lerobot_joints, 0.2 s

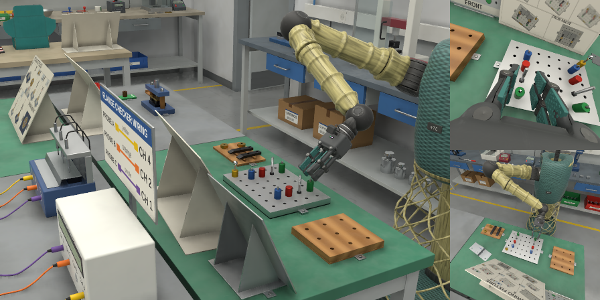R joints 117 28 57 125 46 72 114, 737 -23 94, 77 -4 -63, -6 -100 -1, 32. Torso joints 569. Camera 1745 1141 753, -48 -80 -37, -86 51 1
{"j1.pos": 117.0, "j2.pos": 27.8, "j3.pos": 57.4, "j4.pos": 124.6, "j5.pos": 46.1, "j6.pos": 72.4, "j7.pos": 113.8, "grip.pos": 29, "t1.pos": 568.9}

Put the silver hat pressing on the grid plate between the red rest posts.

{"j1.pos": 119.9, "j2.pos": 31.1, "j3.pos": 57.5, "j4.pos": 124.9, "j5.pos": 48.8, "j6.pos": 71.1, "j7.pos": 110.5, "grip.pos": 55, "t1.pos": 568.7}
